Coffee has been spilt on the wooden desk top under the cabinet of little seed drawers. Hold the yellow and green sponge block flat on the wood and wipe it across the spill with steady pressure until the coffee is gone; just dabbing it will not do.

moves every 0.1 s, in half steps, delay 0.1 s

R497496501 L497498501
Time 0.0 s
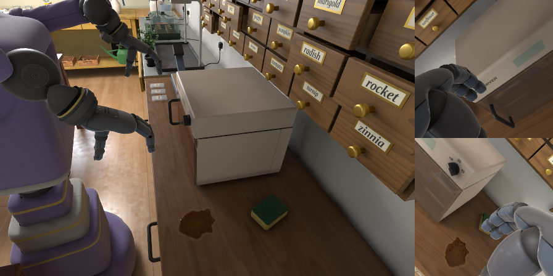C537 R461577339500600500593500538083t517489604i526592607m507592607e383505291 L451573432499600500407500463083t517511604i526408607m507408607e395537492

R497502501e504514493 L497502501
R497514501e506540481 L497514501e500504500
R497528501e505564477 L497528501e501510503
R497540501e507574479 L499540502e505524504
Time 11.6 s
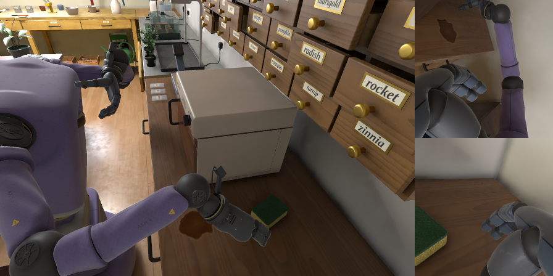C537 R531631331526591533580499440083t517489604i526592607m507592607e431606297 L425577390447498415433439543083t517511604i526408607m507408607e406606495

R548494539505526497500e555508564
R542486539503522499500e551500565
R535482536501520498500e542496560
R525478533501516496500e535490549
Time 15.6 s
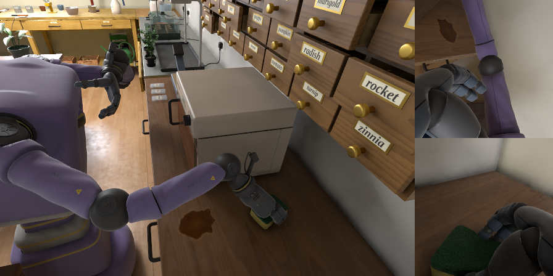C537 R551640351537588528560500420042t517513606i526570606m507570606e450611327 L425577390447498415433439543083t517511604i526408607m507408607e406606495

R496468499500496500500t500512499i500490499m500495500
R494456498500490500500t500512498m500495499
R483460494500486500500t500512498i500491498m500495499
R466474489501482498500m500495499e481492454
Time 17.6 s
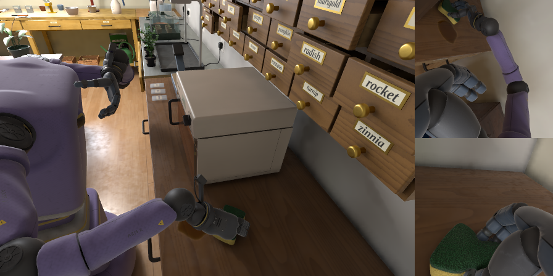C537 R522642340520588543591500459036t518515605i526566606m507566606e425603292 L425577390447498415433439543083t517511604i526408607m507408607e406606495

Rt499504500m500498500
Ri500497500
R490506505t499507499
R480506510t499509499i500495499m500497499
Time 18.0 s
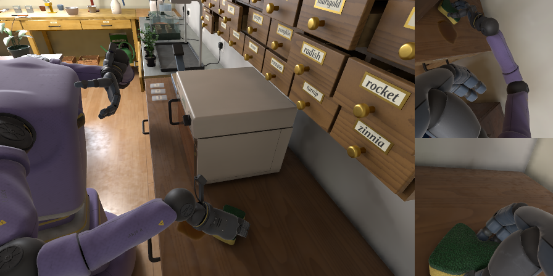C537 R521642340520588543591500459039t518512606i526567607m507567607e425603292 L425577390447498415433439543083t517511604i526408607m507408607e406606495

R465504516t499511498i500493498m500496499
R448504525t499511498i500492498m500494499
R438504530
R433504531t500508499
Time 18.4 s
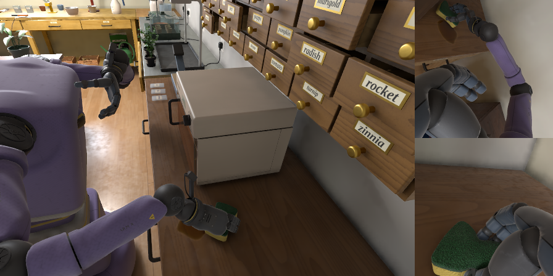C537 R514643344520588543591500459035t517516605i526567606m507567606e422601290 L425577390447498415433439543083t517511604i526408607m507408607e406606495

R433504531i500493499m500496499
R431504530t500505500m500496500
R431504530i500495500
R433504533t499503500m500497500
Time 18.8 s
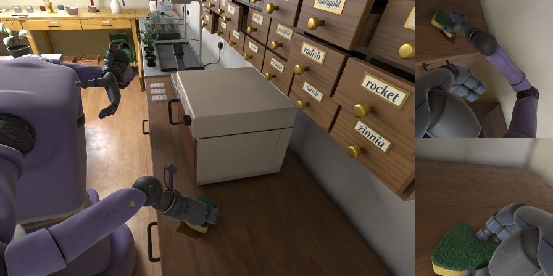C537 R500643350520588543591500459036t518516605i526567606m507567606e418596286 L425577390447498415433439543083t517511604i526408607m507408607e406606495

R438504524t499503500i500496500
R445504507t499503500
R464504488
R488504473i500495499
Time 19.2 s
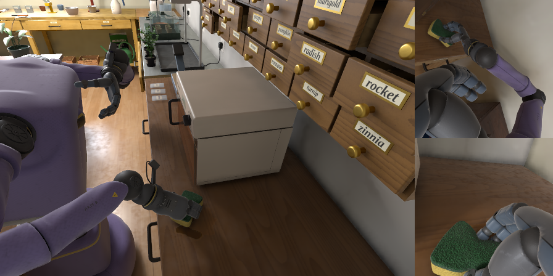C537 R489643352520588543591500459039t518514606i526568607m507568607e414591284 L425577390447498415433439543083t517511604i526408607m507408607e406606495

R515504467t499507499i500494499
R541502465t499511498i500492498m500494499
R557502468t499515498i500491498
R560502469m500495499
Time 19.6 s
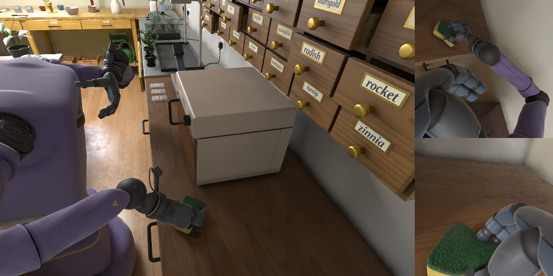C537 R494643346519588543591501459037t518513606i526565606m507565606e412588283 L424577390447498415433439543083t517511604i526408607m507408607e406606495

R560502469t499513498i500494499m500497500
R562502470t499509499i500497500m500499500
R550502470t498507499i500498500
R531502464t498506499i500499500m500501500
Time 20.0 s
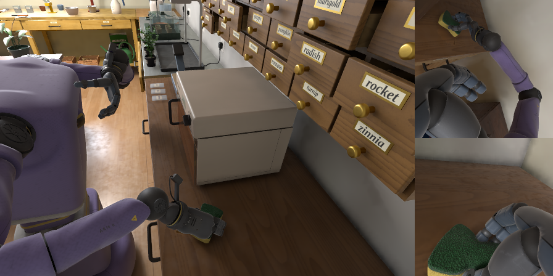C537 R508643340518588543591501460035t519514606i526564606m507564606e416594285 L425577390447498415433439543083t517511604i526408607m507408607e406606495

R505502466t498506500i500499500
R478502476t498506500i500499500
R458502495t498506500
R441502513t498508499i500496499
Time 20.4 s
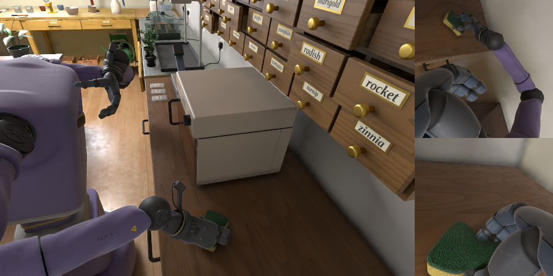C537 R507643334519588543591500459040t519512606i526567607m507567607e415592285 L425577390447498415433439543083t517511604i526408607m507408607e406606495

R435502525t499510499i500493499m500495500
R433502531t499513498i500491498m500494499e481482494
R433502531t500513498i500490498m500493499e481486494
R433502531500500500500t499511498i500491498m500494499
